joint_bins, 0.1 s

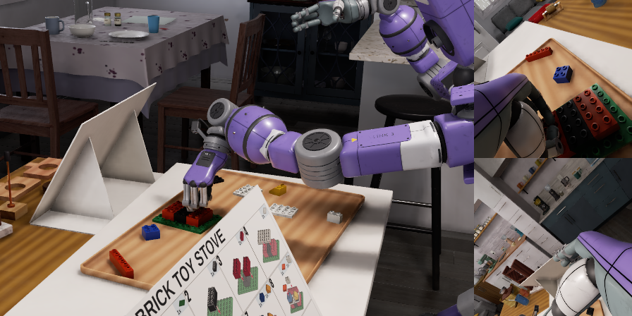R joints 76 71 3 116 -83 62 -91, 496 -248 417, 28 94 -21, 94 -31 -12, 96, tips 15 -12 123, 21 106 124, 4 106 125, -13 107 122. L joints 107 14 -68 56 32 -111 108, 661 183 36, -1 0 -100, -20 -98 0, 0, tips 18 -38 106, 19 -56 108, 6 -43 74, -10 -40 66. Torso joints 324. Base. Camera 190 1570 680, 25 -91 -33, -96 -28 3

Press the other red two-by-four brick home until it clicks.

128 128 128 128 128 128 128 255 128 128 128 128 128 128 128 128 128 128 128 128 128 128 128 128 128 128 128 0 128 128 128 128 128 128 128 128 128 128 128 128 128 128 128 128
